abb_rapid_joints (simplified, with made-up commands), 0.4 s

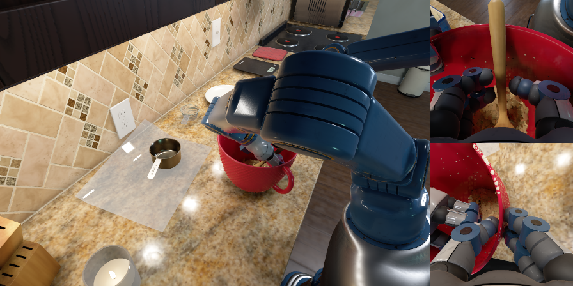R joints -68 65 0 71 25 50 65, 166 430 1058, -31 41 -86, 92 -9 -38, 1, tips 0 -13 116, 15 11 120, -15 11 121. L joints -9 -44 -86 127 -10 66 -34, 79 405 1026, 51 -53 -67, -75 -65 -6, 18, tips 0 21 108, 15 -19 109, -16 -19 109. Torso joints 213. Camera -435 306 1491, 65 37 -66, 50 -86 1
T_ROB_R: MoveAbsJ [-68.5,64.8,0.0,70.6,25.2,49.5,64.6], v10, fine, tool0;
T_ROB_R: g_MoveTo 1.2;
T_ROB_R: Set_thumb [0.0,-12.6,116.4];
T_ROB_R: Set_index [15.2,11.3,119.8];
T_ROB_R: Set_middle [-15.1,11.2,120.5];
T_ROB_L: MoveAbsJ [-8.7,-44.2,-86.0,126.5,-10.1,65.6,-34.3], v10, fine, tool0;
T_ROB_L: g_MoveTo 17.7;
T_ROB_L: Set_thumb [0.0,21.1,107.8];
T_ROB_L: Set_index [14.9,-19.2,109.0];
T_ROB_L: Set_middle [-15.6,-19.2,108.8];
Set_torso [212.8];

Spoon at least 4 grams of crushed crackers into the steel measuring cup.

T_ROB_R: MoveAbsJ [-68.4,64.9,0.1,70.5,25.2,49.6,64.5], v10, fine, tool0;
T_ROB_R: g_MoveTo 0.0;
T_ROB_R: Set_thumb [0.0,-6.2,112.8];
T_ROB_R: Set_index [15.2,8.8,119.3];
T_ROB_R: Set_middle [-16.1,6.2,117.5];
T_ROB_L: MoveAbsJ [-10.0,-43.5,-86.6,126.0,-10.4,66.3,-34.0], v20, fine, tool0;
T_ROB_L: g_MoveTo 12.3;
T_ROB_L: Set_thumb [0.0,17.1,107.8];
T_ROB_L: Set_index [14.9,-16.2,109.0];
T_ROB_L: Set_middle [-15.6,-16.1,108.8];
